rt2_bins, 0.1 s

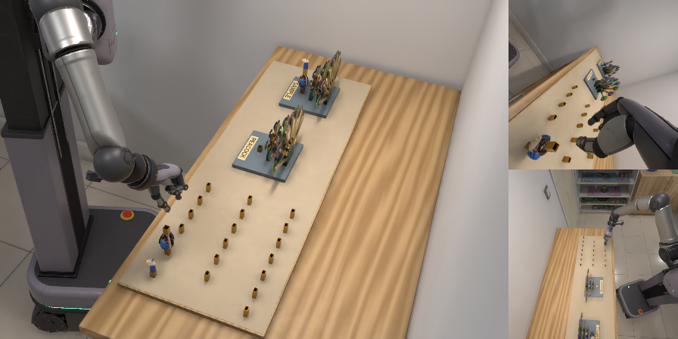R 322 -485 147, 27 -7 -96, 51 86 8, 13, tips 12 21 105, 13 57 105, 6 36 62, -9 34 55. Base. Camera 447 -1345 1015, 3 74 -67, 100 1 6

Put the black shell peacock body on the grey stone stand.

0 125 124 118 124 126 133 213 128 128 128 128 128 128 128 128 128 128 128 128 128 128 128
